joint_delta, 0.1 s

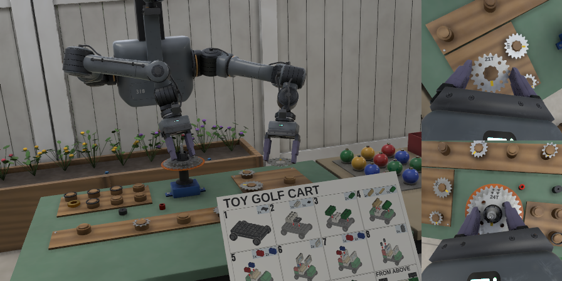R joints 105 11 -105 89 -65 -11 -27, 592 16 131, 47 12 -88, 26 -97 0, 55. L joints 71 53 -63 79 -72 -5 -108, 634 333 88, 38 -30 -88, -62 -79 0, 84. Torso joints 340. Base. Camera 1991 -169 581, -94 19 -28, 21 97 -6

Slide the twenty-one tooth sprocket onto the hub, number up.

R509505507513490504509500 L567499463574472496615490 T499 B500500500
